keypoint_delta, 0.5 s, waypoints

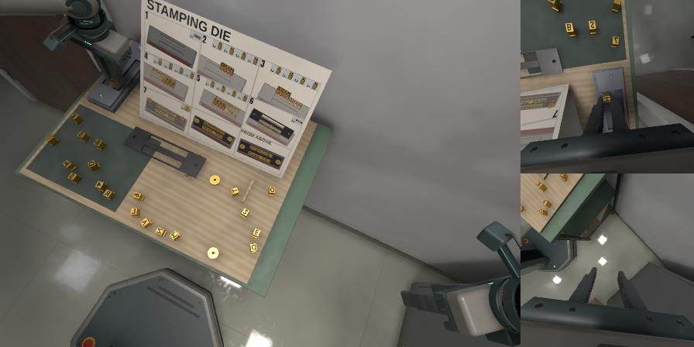R 344 512 -32, -1 100 1, 98 0 18, 50. L -317 648 488, -11 99 5, -90 -12 41, 15. Base. Camera 717, 10 94 34, 99 -10 0

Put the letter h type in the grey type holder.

R500500500 L500506500518503491491499504 B500500500
